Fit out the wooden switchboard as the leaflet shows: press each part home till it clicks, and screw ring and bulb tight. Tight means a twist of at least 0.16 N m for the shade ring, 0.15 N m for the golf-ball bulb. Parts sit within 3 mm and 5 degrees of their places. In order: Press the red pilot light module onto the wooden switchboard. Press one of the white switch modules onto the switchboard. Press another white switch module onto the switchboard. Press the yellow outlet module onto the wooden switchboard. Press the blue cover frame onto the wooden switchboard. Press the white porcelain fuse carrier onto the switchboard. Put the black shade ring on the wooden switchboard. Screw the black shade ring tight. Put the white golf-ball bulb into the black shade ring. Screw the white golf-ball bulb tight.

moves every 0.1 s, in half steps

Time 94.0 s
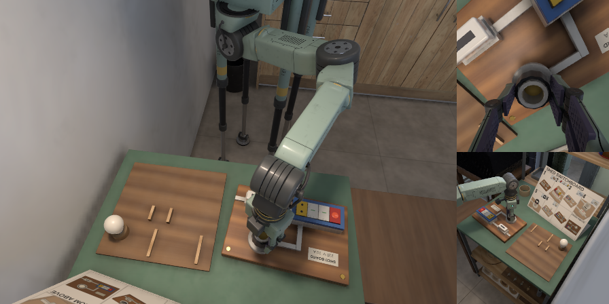C554 R514658304500600500567500425048e559598383

R502500499500508500500
R502500499500546500500
R502500499500588500500
R502500499500608500500
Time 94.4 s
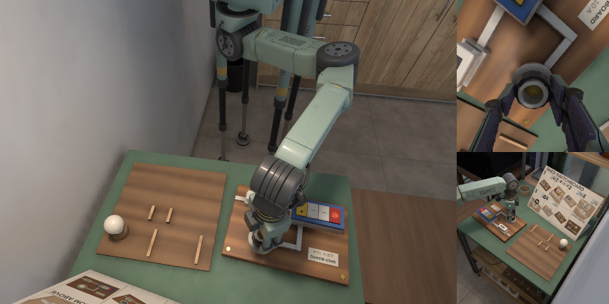C554 R514658304500600501528500404048e559599383

R502500499500612500500
R502500499500610500500
R502500499498610501500
R502500499498612501500
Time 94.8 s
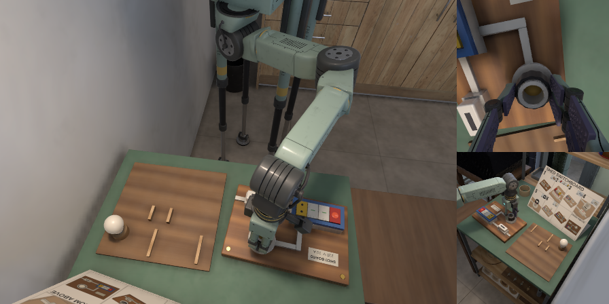C554 R515658304500600500448500414048e560602382

R501500497500614500500
R499500498500610500500e501518497
R499500498498610501500
R500500500498612501500
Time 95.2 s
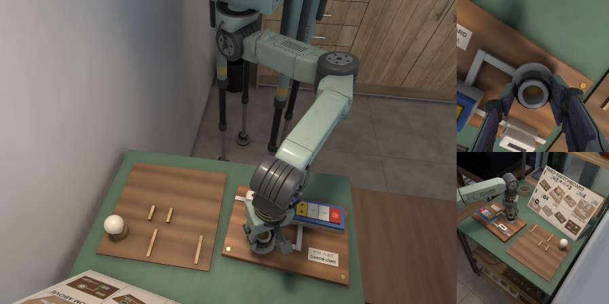C554 R515658304500600500402500480048e560605382

R500500500500612500500
R500500500500612500500
R500500500500610500500
R500500500500612500500
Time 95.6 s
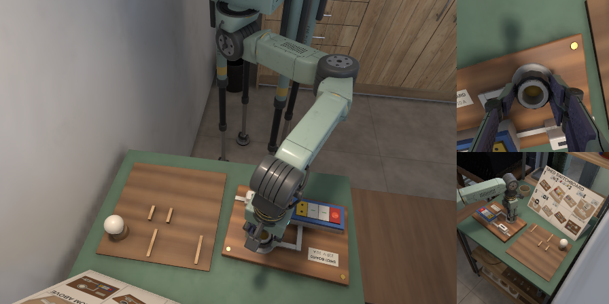C554 R515658304500600500420500559048e560606382

R500500500501612502500
R500500500501612502500
R500500500500610500500
R500500500500610500500
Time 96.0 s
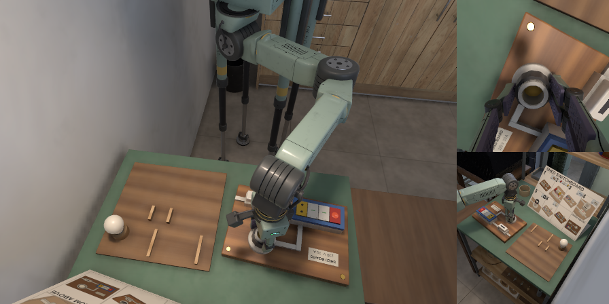C554 R515658304500600500490500599048e560608381

R500500500500610500500
R500500500500612500500
R500500500500612500500
R500500500500612500500
